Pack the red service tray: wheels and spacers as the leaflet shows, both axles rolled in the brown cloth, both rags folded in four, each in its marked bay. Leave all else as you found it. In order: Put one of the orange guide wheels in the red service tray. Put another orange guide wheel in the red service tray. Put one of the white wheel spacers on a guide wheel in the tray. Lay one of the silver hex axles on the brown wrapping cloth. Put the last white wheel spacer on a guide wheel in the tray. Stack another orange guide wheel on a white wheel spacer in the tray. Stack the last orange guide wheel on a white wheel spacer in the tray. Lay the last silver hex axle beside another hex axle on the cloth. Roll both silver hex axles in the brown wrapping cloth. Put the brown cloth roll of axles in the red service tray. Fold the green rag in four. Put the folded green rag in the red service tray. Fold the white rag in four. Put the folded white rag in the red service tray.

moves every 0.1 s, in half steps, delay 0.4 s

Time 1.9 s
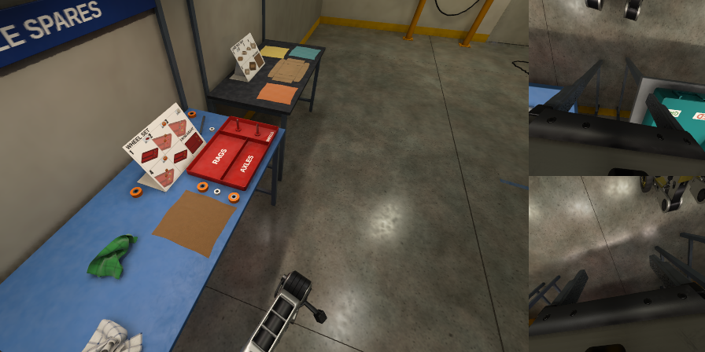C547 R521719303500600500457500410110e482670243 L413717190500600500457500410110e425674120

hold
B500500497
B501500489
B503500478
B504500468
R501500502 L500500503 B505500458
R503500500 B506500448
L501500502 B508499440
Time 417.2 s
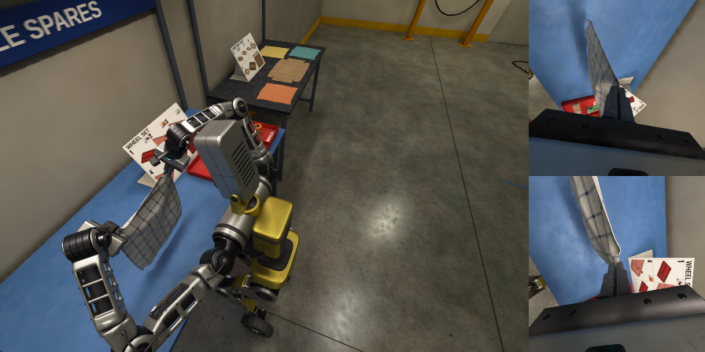C547 R407671408456590505416456531002e470636465 L383671345474579556418452530002e420682273

R480532510 L479532506
R474528512 L472528509
R469526512e488508501 L467526510499500498500
R467526513 L466526511
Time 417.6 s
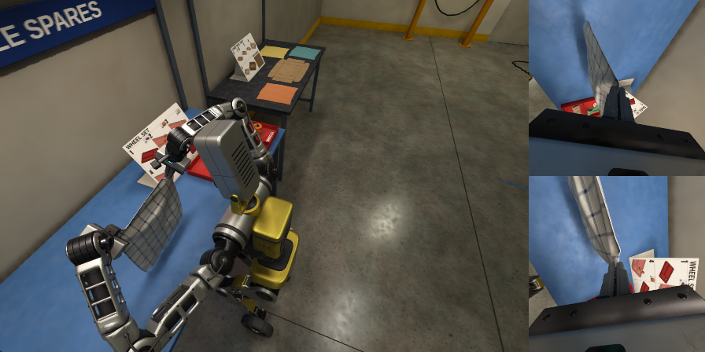C547 R406676410456590506415457531002e469637466 L382677345474579556418452530002e421685271

R467526513 L466524511500500497500e494496505
R467526513 L469526512e497496502
R467526513 L469524512
R469526512 L467526513
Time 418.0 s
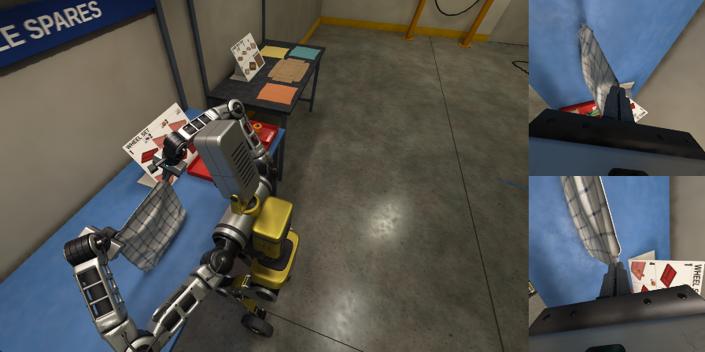C547 R400683412456590506415457531002e466639467 L376683347476580555417453531002e420686271

R467526513 L467528513
R468528514 L467528510499500498500
R470528513 L470528510
R470528510 L470528510
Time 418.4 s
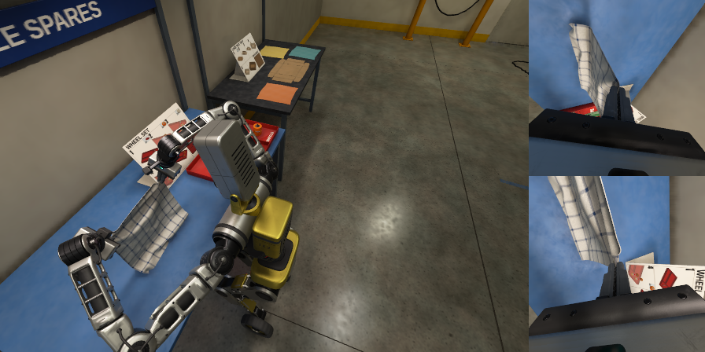C547 R393689415456590506415457531002e462642468 L369689350477580555417454531002e419686272

R470530510 L470528510
R470530510 L470530510
R471530512 L470530510
R471530512 L470530510
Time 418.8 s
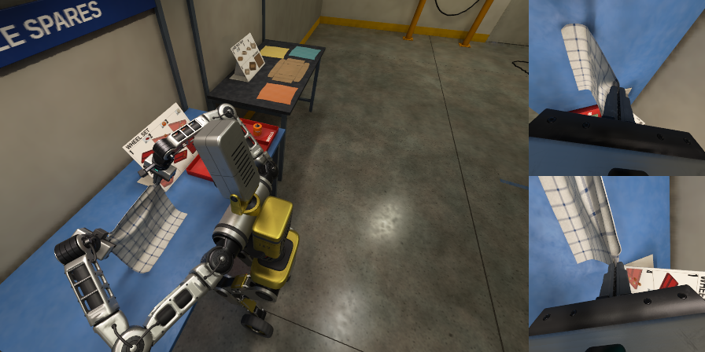C547 R386695417456590506415457531002e458646469 L362695352478580555416455532002e416686274

R471530512 L470530510499500498500
R471530512 L470530510
R470530510 L470530510
R469530512 L470530510
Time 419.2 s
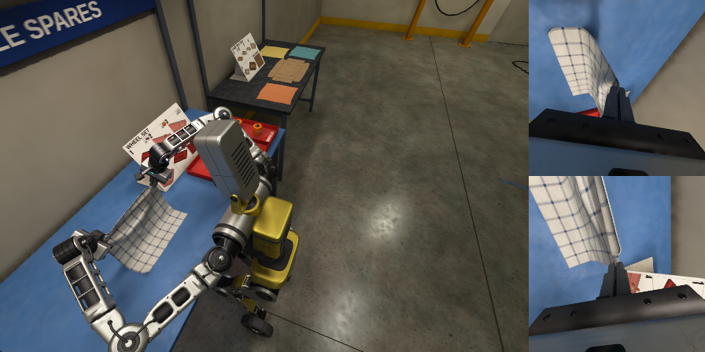C547 R379701420456590506415457531002e454649469 L355701355478580555416455531002e414686276

R471530512 L470530510
R473528511 L473530511
R477522510 L478522507500498500500
R485516507 L485516504
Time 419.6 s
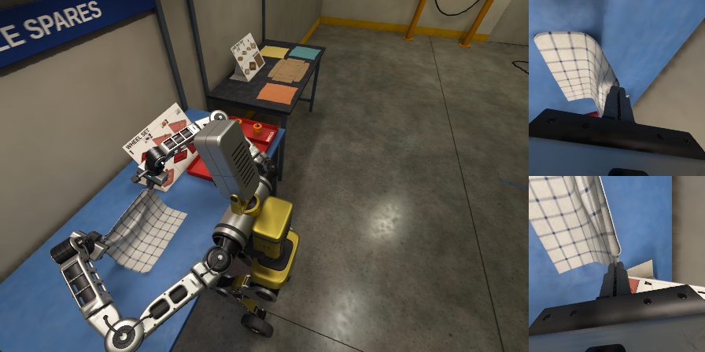C547 R373708422456590506415457531002e450654468 L349708357478581555416456532002e410687279

R492508503 L492508503
hold
hold
hold
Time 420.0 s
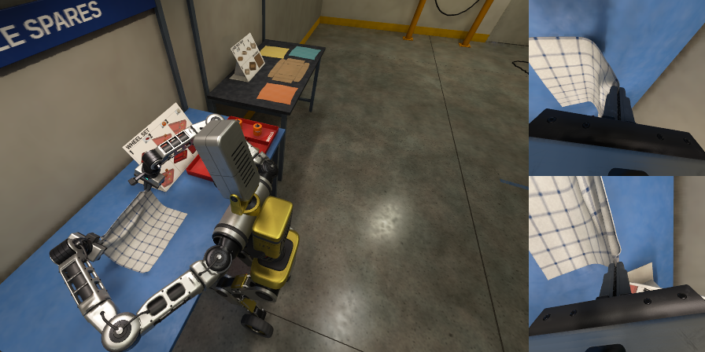C547 R367714424456590506415457531002e446658468 L343714359478581555416456531002e407688282

hold
hold
L499498498
hold
L500498500
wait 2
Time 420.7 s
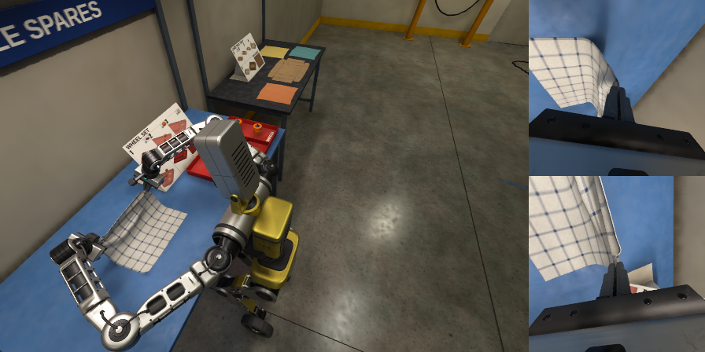C547 R367714425456590506415457531002e446658468 L343715360478581555416456531002e407688282

hold
R509504498501500502500 L509506495
R518510494501500504500e511488504 L520510493
R527514492501500504500e514486505 L527514489500500503500
R531518491501500504500 L531518488
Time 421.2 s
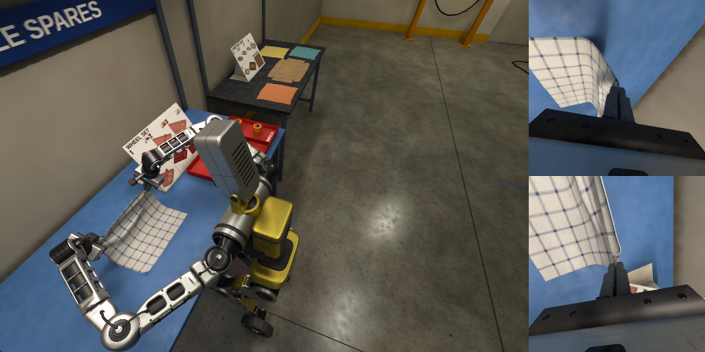C547 R367714425456590506415457531002e446658468 L343714359478581555416456531002e407688282

R534520492504500505500 L536520488500500503500
R534518492504500505500 L536520488501500504500
R535520490502500506500 L536522488
R534522492501500504500 L533522487501500502500
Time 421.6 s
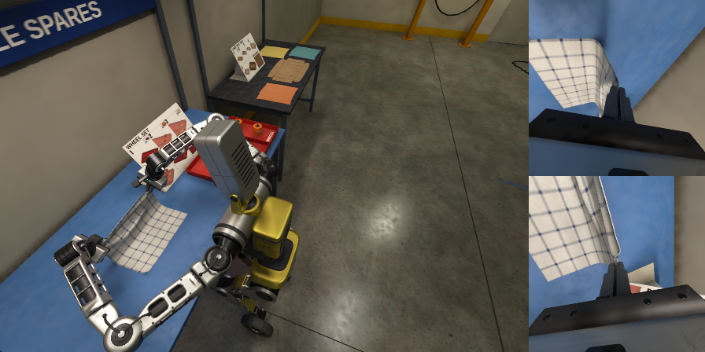C547 R370716423454589506416454531002e448657469 L346716358477581555416455531002e409689279

R532524493502500503500 L533522487502500503500
R531526491504500505500 L531524488
R531526491502500506500 L531526488500500503500
R531526494502500506500 L531528488501500504500
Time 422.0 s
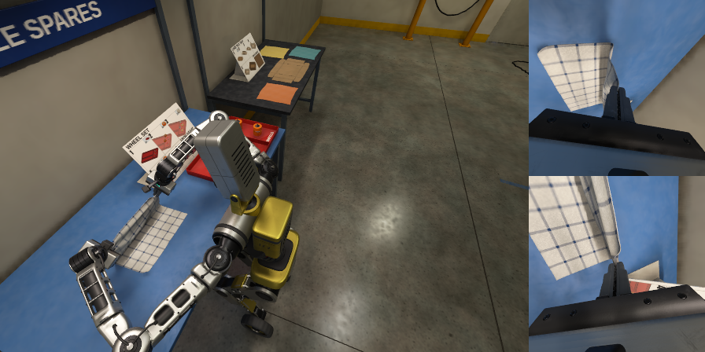C547 R378721421450586508419450530002e450654470 L354721356475580555417453531002e416692274

R531528494 L531528488
R530528492502500503500 L530528490500500503500
R527530492504500505500e496494485 L527528489500500503500
R527532492504500505500 L527530489501500504500
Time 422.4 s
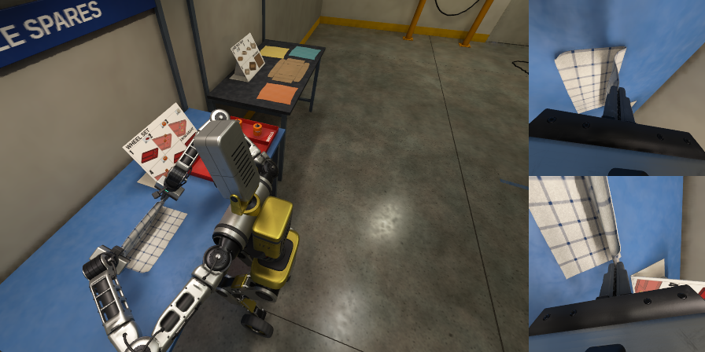C547 R384726419447584509421447529002e451653470 L361726353473579556418451530002e423695269

R525532493502500506500 L526532488
R525534496 L523534490501500502500
R525536496502502503500 L521536491501500502500
R524534494504502505500 L521534491500500503500
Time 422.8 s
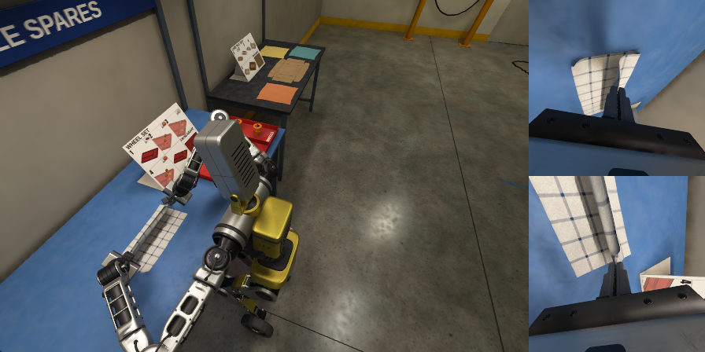C547 R391732418444582510423443528002e451653469 L368732351471577557420448530002e430697265

R518528497 L517526492
R512520499501500502500 L511518494e518508497
R506510501 L505510496
hold
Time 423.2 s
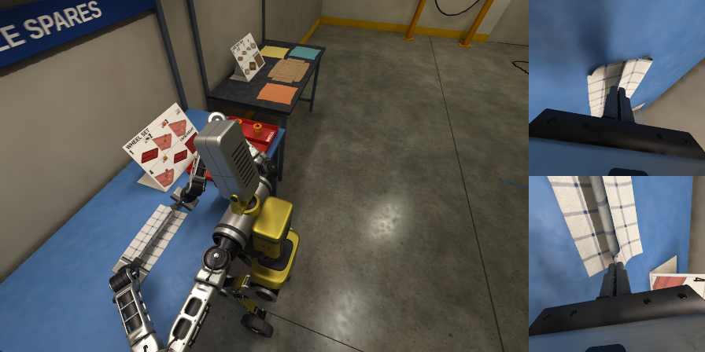C547 R396740416441580511425440528002e448654466 L373740349470576558421446530002e437699263

R501500502
hold
L498500497
R501502502 L499502496500498503500
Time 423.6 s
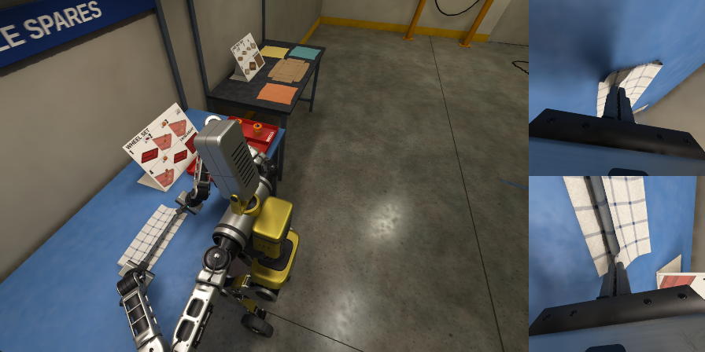C547 R399744415439578511426438527002e446656465 L376744348470576558421446530002e440700262

R502504503502502503500 L498504494501498504500
R505506504504502505500 L498506494502498506500
R506508501504500505500 L500508493502498506500
R507508502504500505500 L501508492501500504500
R507508502504502505500 L501508492501500504500
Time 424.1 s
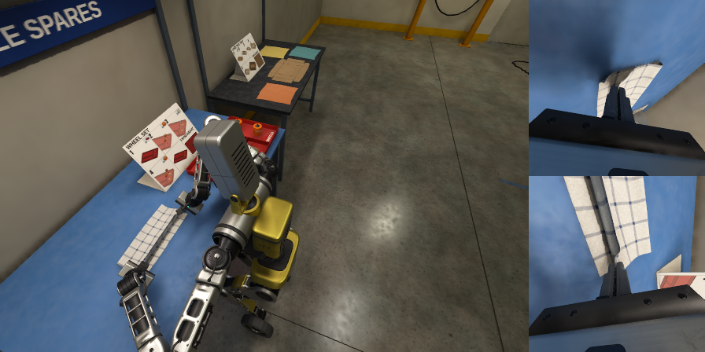C547 R399744415439578511426438527002e445656465 L376744348469576558422445529002e440700262

R504506502504502505500 L498506494501498504500
R504506502e496498488 L498504494
R502504503501500502500
hold
